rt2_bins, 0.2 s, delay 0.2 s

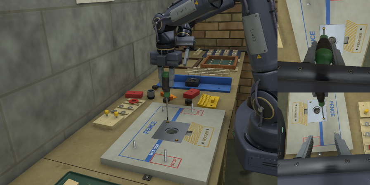R 430 -76 232, 0 67 -74, 100 0 -1, 48. L 428 96 196, 0 -1 -100, -99 13 -1, 29. Base. Camera 140 957 503, 40 -85 -35, -91 -41 -6

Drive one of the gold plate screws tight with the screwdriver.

0 128 128 128 128 128 128 143 128 128 124 128 128 128 254 128 128 128
